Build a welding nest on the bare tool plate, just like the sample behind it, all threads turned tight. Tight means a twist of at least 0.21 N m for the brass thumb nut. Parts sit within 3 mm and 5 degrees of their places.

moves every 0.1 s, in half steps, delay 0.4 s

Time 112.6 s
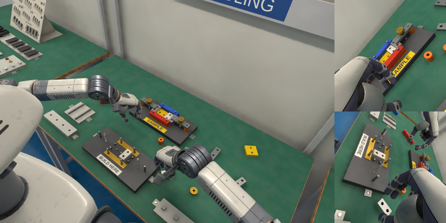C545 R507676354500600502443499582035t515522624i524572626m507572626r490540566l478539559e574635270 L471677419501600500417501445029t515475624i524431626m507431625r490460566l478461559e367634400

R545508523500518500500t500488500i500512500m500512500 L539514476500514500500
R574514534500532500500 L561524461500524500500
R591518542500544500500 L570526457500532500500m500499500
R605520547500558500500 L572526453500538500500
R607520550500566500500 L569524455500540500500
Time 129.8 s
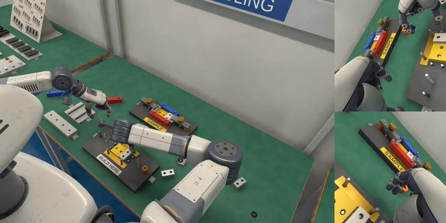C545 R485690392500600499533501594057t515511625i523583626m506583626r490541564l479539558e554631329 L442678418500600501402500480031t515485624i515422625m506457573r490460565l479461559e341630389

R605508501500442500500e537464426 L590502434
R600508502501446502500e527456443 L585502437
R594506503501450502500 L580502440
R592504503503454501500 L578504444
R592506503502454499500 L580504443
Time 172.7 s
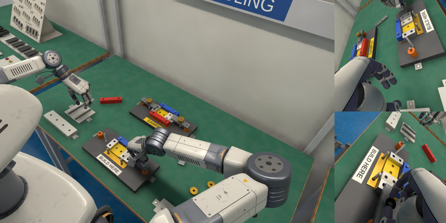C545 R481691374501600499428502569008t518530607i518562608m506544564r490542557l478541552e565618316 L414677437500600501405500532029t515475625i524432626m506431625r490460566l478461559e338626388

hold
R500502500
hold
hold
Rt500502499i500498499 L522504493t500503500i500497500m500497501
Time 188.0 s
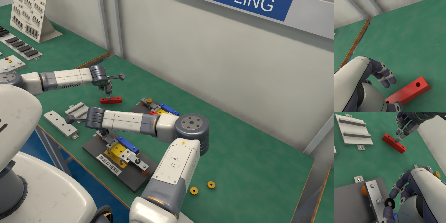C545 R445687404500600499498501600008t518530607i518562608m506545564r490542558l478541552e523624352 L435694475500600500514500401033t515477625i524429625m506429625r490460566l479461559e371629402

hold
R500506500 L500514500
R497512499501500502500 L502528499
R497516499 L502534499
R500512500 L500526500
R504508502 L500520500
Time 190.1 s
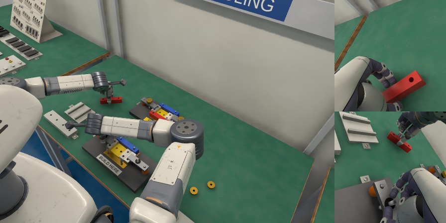C545 R443694405499600500497500600008t517530607i518562608m506545564r490542558l478541552e522630352 L435701474500600500514500401033t515477625i524429625m506429625r490460566l479461559e373633401

R502496499t500495500i500505500e503490501 Lt500494500i500505500m500505500
R513484494t499494500i499508500m500499503r500500502l500500502e515480497 Li500505500m500505500
R530472487t499497500i499506500m500499505r500499504 Lt500500499i500506500m500505500
R556472476500498500500t500499500m500500506l501497503 Lt500494498i499502499m500502499
R581480466500496500500m500500506r500500504l501498503 L501498497t501487496i499504498m500504497r500500498l500500498
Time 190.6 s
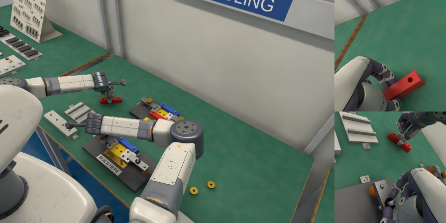C545 R443694405499600500498500600011t517528607i518564608m506545564r490542558l478541552e522629352 L435702475500600500514500401021t515471625i524435626m506435625r490460566l479461559e373633401

R598490459500494500500m500500505l501499503e596482446 L504482485500502500500t501480494i499506498m500506497r500500497
R603496456500494500500r500500502e594482438 L509464470500506500500t502481494i499508498m500507497l501500497
R607498454499494498500m500500502r500500502l500500502e594484428 L515452441500512500500i499509497m499508497r500500497
R605500452499492498500e593484420 L517452415500516500500r500500497l501499498
R605500452500492500500l500500502e587486411 L523458395500522500500r500500497l501500498
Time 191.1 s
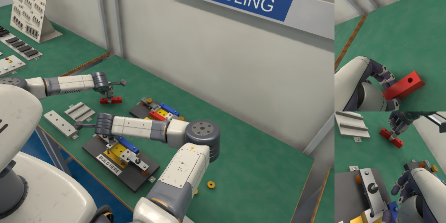C545 R455689400499600500496500600017t517524607i517570608m506544571r490541563l479539556e532625348 L435702474500600500514500401018t515470624i524437625m506437625r490460565l479461558e373633401

R604500453500492500500r500499501e581484406 L524462389500526500500i498509497r500500497l500500498
R607500454500492500500e575484398 L526466385497530499500e462480490
R605500455497490499500r500499501 L526466385497532499500r500499497l500500498e467478491
R605498455497490499500 L528464384497534499500
R605500455500492500500 L528468384498534501500
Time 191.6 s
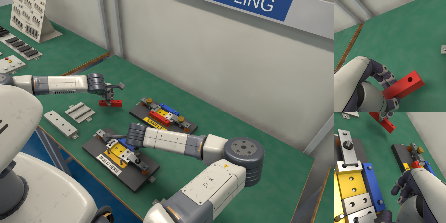C545 R484689388500600501489499599017t517524607i517570608m506544574r490541565l479539559e559621325 L440691454500600501499501400017t515469624i524437625m506436625r490460560l479461554e362628399

R605500455500492500500 L527466387500534500500t501483495r499499498l500499499
R605500455500492500500e531482386 L527468387500536500500e492496496
R605500455500492500500e522480390 L526466385498534501500e498486501
R605500455500492500500 L526468385497534499500r500498499l500499499e505482504
R605500455500492500500 L527470387497530499500e516484509
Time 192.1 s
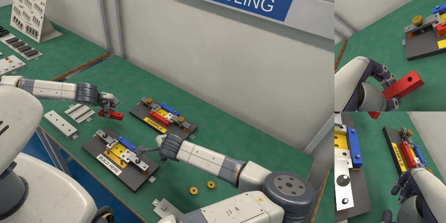C545 R507689377500600500482500598017t517524607i517570608m506544574r490540566l479539560e571618303 L445684428500600500474500403017t515469624i523437625m506437625r490459558l479461553e356625398

R605500455499494498500 L529476386498528501500e526492514
R603502456499494498500 L526496390500524500500e539506515
R600506458500494500500 L523520402500522500500e541518513
R583514465500494500500 L514546435498514501500e530530509
R562518474 L507554468498508501500e518532502
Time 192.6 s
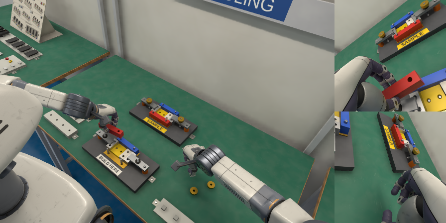C545 R535689365499600500475500597017t517524607i517570608m506544574r490540566l479539560e576614271 L452675398500600500447500415017t515469624i523437625m506437625r490457556l478459551e358622399

R533514485 L503540491
hold
L500500500
R500500500
hold
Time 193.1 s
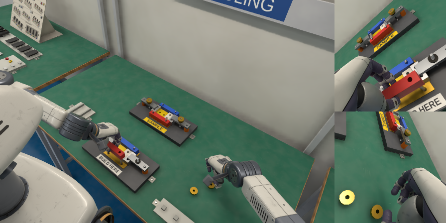C545 R553692357499600500472500596017t517524607i517570608m506544574r490540566l479539560e574616258 L456684383500600500438500422017t515469624i523437625m506437625r490457556l478459551e365628400

Rt500500501i500501502m500500501
Rt501495509i500508511m499501512
Rt500482516i501522517m498513534
Rt500470515i505530513m499543547
Rt498471507i505523505m501557536
Ri505511500m502547516
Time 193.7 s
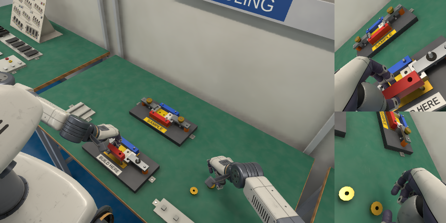C545 R553692357500600500472500596018t517524607i517571609m506544575r490540566l479539560e574616258 L456684383500600500438500422017t515469624i523437625m506437625r490457556l478459551e365628400

Rt498492499i503505499m502525502
hold
hold
hold
hold
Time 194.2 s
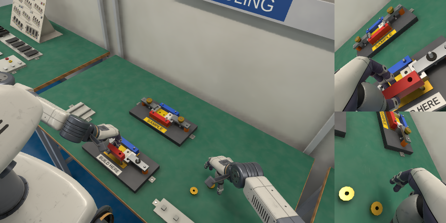C545 R553692357500600500472500596094t516491624i522603625m506597626r490540566l479539560e574616258 L456684383500600500438500422017t515469624i523437625m506437625r490457556l478459551e365628400

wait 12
Lt501484495m500509496l500499500
hold
hold
R500504500t500511501i500491501m500494500 L501500497502500496500
R500508500t500516501i500485501m500489500 L502502496503500493500
R500512500i500486501m500489500 L501504497
R500512500t500511500i500489500m500489500 L500506500
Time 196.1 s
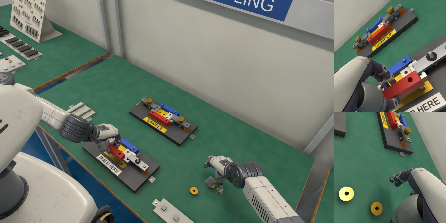C545 R553692357500600500472500596096t515488623i523606624m507606626r490540566l479539560e574616258 L456684383500600500438500422017t515469624i523437625m506437625r490457556l478458551e365628400

R500512500t500513500i500489500m500489500 L500510500
R500510500t500514500i500490500m500488500 L500514500
R500510500t500511500i500489500m500488500 L498516497
R500510500t500503500i500495500m500488500 L495516496500502500500
R500512500t500502500i500495500m500494500 L497516495
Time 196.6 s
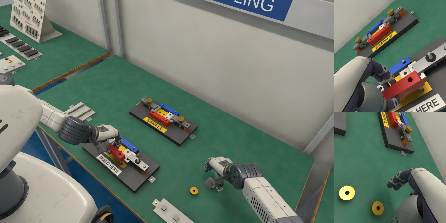C545 R553694357500600500472500596068t515506624i523587626m507591626r490540566l479539560e574616259 L456685383503600501438502422017t515469624i523437625m506437625r490457556l478458551e364630400

R498512501t500499500i500498500m500499500 L498518497
R497512499t500505499i500495499m500498499r500500499l500500499 L499522498
R499510498t500502500i500499500m500498500r499500500l500501500 L499526498
R499510498t500505499i500497499m500496499r500500499l500500499 L499526498
R500510500t500499500i500501500m500499500r500500501l500500501 L500524500
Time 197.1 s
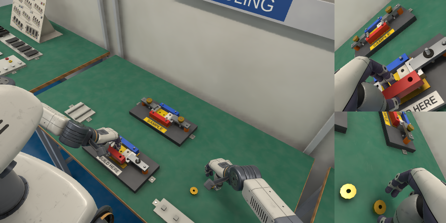C545 R553696357500600500472500596043t515518624i523576626m507575626r490540566l479539560e575617260 L455689382503600501437503422017t515469624i523437625m506437625r490457556l478458551e363632399

R500510500 L500514500
R500510500m500501500
R500514500
R500516500
R502518499
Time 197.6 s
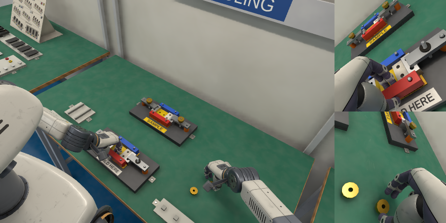C545 R553699357500600500472500596035t515522624i523572625m507573625r490540565l478539559e575617261 L455695383503600501437502422017t515469624i523437625m506437625r490457556l478458551e363635398

R500518500
R500514500
R500510500
hold
hold
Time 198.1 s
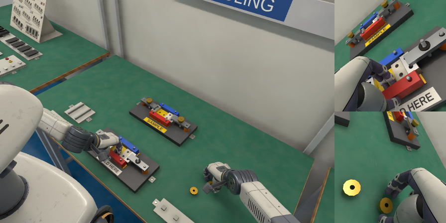C545 R553703357500600500472500596038t515520624i523573625m507574625r490540566l478539560e575618262 L456695383503600501437502422017t515469624i523437625m506437625r490457556l478458551e363636398

R501502497499498498500t500505500i500496500m500496500 Lt500488497i499507498m500506498
R501500497 Lt500496499i500502499m500502499
Rm500496500 L502496499t500501500i500499500m500499500
Rt500503500i500496500m500496500 L500492500t500503500i500497500m500497500
Rt500503500i500496500m500496500 L497476502t500505500i500495500m500495500e498476504
